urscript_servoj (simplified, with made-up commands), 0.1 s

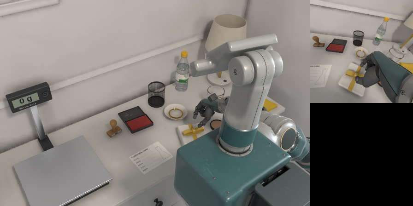R joints -21 46 19 136 45 -68 51, 412 -255 107, 15 42 -89, 94 -33 0, 21, tips 15 21 124, 15 72 125, 6 44 74, -10 40 66, -21 39 59. Torso joints 748. Camera -224 409 965, 62 -44 -65, -56 -83 2
servoj([-0.3690, 0.8078, 0.3232, 2.3672, 0.7916, -1.1856, 0.8939])
rq_move(198)
set_thumb([0.015, 0.021, 0.124])
set_index([0.015, 0.072, 0.125])
set_middle([0.006, 0.044, 0.074])
set_ring([-0.010, 0.040, 0.066])
set_little([-0.021, 0.039, 0.059])
set_torso([0.748])

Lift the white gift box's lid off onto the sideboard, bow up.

servoj([-0.3677, 0.8042, 0.3153, 2.3579, 0.7852, -1.1774, 0.8884])
rq_move(190)
set_thumb([0.015, 0.020, 0.124])
set_index([0.015, 0.074, 0.126])
